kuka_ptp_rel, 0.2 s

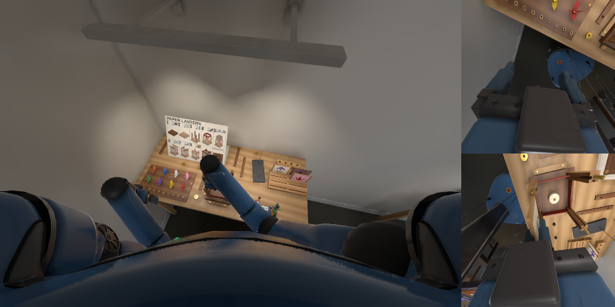R joints -45 11 101 0 -113 -32, 373 78 235, 0 0 -100, 97 -22 0, 8. L joints 40 -13 131 0 -112 -40, 293 396 254, 9 8 -99, 0 -100 -8, 94. Torso joints 839. Base. Camera 100 0 965, 54 0 -84, 0 -100 0

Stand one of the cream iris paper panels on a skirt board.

R: PTP_REL {A1 0.15, A2 -0.24, A3 -0.33, A4 0.01, A5 0.57, A6 -0.15}
R: GRIP(0.0)
L: PTP_REL {A1 -0.05, A2 0.00, A3 0.01, A4 -0.02, A5 0.00, A6 0.04}
